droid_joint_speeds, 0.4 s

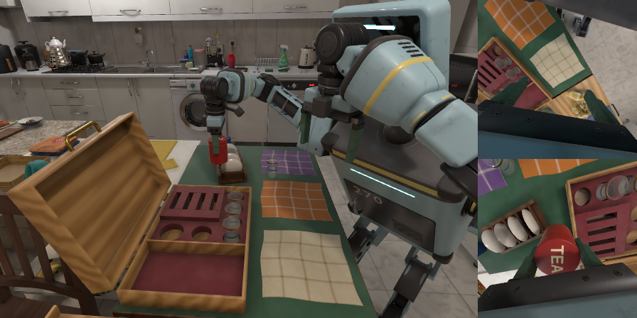R joints 48 109 2 110 113 -99 61, 378 -488 986, 0 0 -100, 65 76 0, 67. L joints 154 -2 -65 81 -61 115 -84, 361 -57 1137, 0 0 -100, 0 100 0, 110. Torso joints 289. Base. Camera 827 260 1386, -52 -72 -46, -81 59 -1

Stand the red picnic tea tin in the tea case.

[-1.01, 0.51, 0.58, -0.31, 0.30, 0.49, -0.01, 0.44, 0.00, 0.00, 0.00, 0.00, 0.00, 0.00, 0.00, 0.00, 0.001, 0.000, 0.000, 0.000]
